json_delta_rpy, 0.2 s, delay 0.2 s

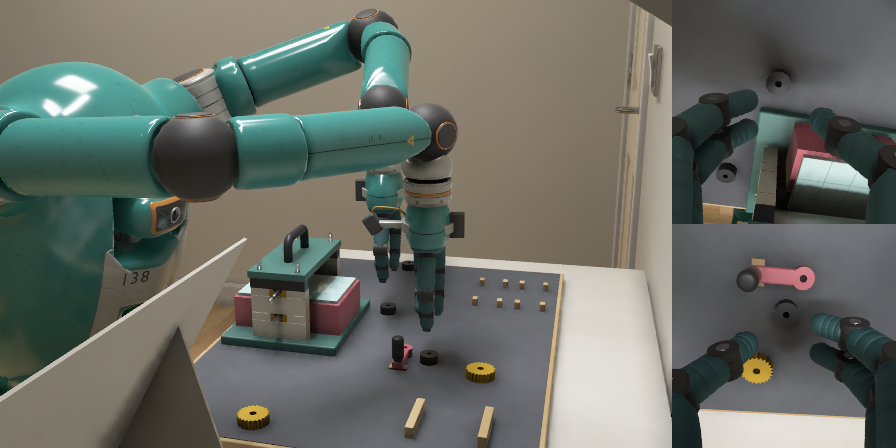R 574 12 886, 1 1 -100, -28 96 1, 36, tips 0 -27 145, 12 26 147, -12 26 147. L 458 150 890, 0 0 -100, 27 -96 0, 35, tips 0 27 146, 12 -26 147, -12 -26 147. Base. Camera 898 -932 1285, -42 87 -27, 90 43 -2

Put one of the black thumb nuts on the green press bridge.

{"right": {"position": {"x": 0.1, "y": -0.1, "z": -5.6}, "rotation": {"roll": 0.0, "pitch": 0.3, "yaw": 0.2}}}
